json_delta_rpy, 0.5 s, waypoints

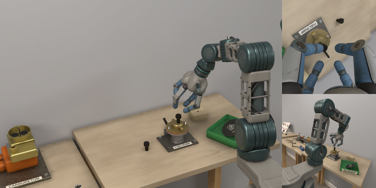R 591 -151 184, 38 26 -89, 92 -14 36, 43, tips 0 -31 157, 32 0 157, 0 31 158, -32 0 158. Base. Camera -461 1125 1142, 62 -62 -48, -72 -69 -4

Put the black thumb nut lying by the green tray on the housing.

{"arm": {"position": {"x": 8.2, "y": 4.8, "z": -12.0}, "rotation": {"roll": -17.9, "pitch": 16.5, "yaw": 50.4}, "thumb": {"thumb_x": 0.0, "thumb_y": -0.4, "thumb_z": 0.8}, "index": {"index_x": -0.3, "index_y": 0.0, "index_z": 0.8}, "middle": {"middle_x": 0.0, "middle_y": 0.1, "middle_z": -0.1}, "ring": {"ring_x": -0.1, "ring_y": 0.0, "ring_z": -0.1}}}
